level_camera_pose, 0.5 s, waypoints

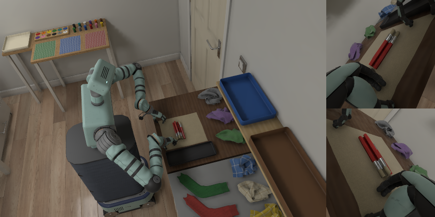R -89 1489 929, 3 100 2, 84 -3 55, 45, tips 12 10 105, 18 68 106, 4 68 105. L -155 1488 1129, 9 100 -1, -99 9 12, 29, tips 12 -19 104, 18 -60 105, 3 -61 106. Base. Camera 2262, -7 76 64, 100 9 0
R478872482503600502584497555045t500500500i500500500m500500500 L461872532509600499401509512029t500500500i500500500m500500500 B500500500

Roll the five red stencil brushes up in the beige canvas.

R478873483503600502584497555043t500501500i500499499m500499500 L462873532509600499401509512005t501490498i499508498m500505498
